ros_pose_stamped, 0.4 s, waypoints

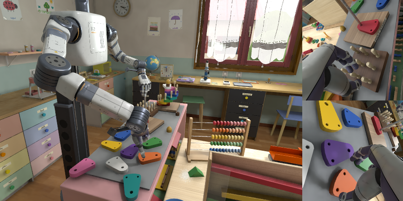R 488 -300 857, 20 12 -97, -52 85 0, 74, tips 15 2 124, 24 91 125, 6 91 125, -10 40 66, -21 39 60. L 310 249 938, 0 0 -100, -63 78 0, 22, tips 15 -29 125, 24 -65 126, 7 -65 125, -10 -40 66, -21 -39 60. Base. Camera 725 -971 1322, -26 91 -32, 96 28 1
right_pose: {position: {x: 0.4877, y: -0.2999, z: 0.8570}, orientation: {x: -0.268, y: 0.956, z: 0.031, w: 0.113}}
right_gripper: {position: 0.0737}
right_thumb: {thumb_x: 0.0148, thumb_y: 0.0023, thumb_z: 0.1240}
right_index: {index_x: 0.0236, index_y: 0.0908, index_z: 0.1253}
right_middle: {middle_x: 0.0061, middle_y: 0.0911, middle_z: 0.1250}
right_ring: {ring_x: -0.0098, ring_y: 0.0401, ring_z: 0.0662}
right_little: {little_x: -0.0209, little_y: 0.0392, little_z: 0.0598}
left_pose: {position: {x: 0.3102, y: 0.2494, z: 0.9384}, orientation: {x: -0.334, y: 0.943, z: -0.001, w: 0.002}}
left_gripper: {position: 0.0215}
left_thumb: {thumb_x: 0.0150, thumb_y: -0.0286, thumb_z: 0.1247}
left_index: {index_x: 0.0237, index_y: -0.0653, index_z: 0.1256}
left_middle: {middle_x: 0.0067, middle_y: -0.0648, middle_z: 0.1254}
left_ring: {ring_x: -0.0098, ring_y: -0.0400, ring_z: 0.0664}
left_little: {little_x: -0.0209, little_y: -0.0390, little_z: 0.0599}
base: {forward: 0.0000, left: 0.0000, turn_left: 0.000}

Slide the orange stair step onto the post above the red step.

right_pose: {position: {x: 0.5055, y: -0.3028, z: 0.8500}, orientation: {x: -0.253, y: 0.960, z: 0.031, w: 0.116}}
right_thumb: {thumb_x: 0.0155, thumb_y: 0.0019, thumb_z: 0.1239}
right_index: {index_x: 0.0236, index_y: 0.0907, index_z: 0.1253}
right_middle: {middle_x: 0.0067, middle_y: 0.0914, middle_z: 0.1250}
right_ring: {ring_x: -0.0099, ring_y: 0.0402, ring_z: 0.0655}
right_little: {little_x: -0.0206, little_y: 0.0392, little_z: 0.0600}
left_pose: {position: {x: 0.3103, y: 0.2497, z: 0.9382}, orientation: {x: -0.334, y: 0.943, z: -0.001, w: 0.002}}
left_gripper: {position: 0.0213}
left_thumb: {thumb_x: 0.0152, thumb_y: -0.0287, thumb_z: 0.1247}
left_index: {index_x: 0.0239, index_y: -0.0654, index_z: 0.1248}
left_middle: {middle_x: 0.0068, middle_y: -0.0650, middle_z: 0.1255}
left_ring: {ring_x: -0.0100, ring_y: -0.0409, ring_z: 0.0660}
left_little: {little_x: -0.0206, little_y: -0.0391, little_z: 0.0599}
base: {forward: 0.0000, left: 0.0001, turn_left: 0.000}
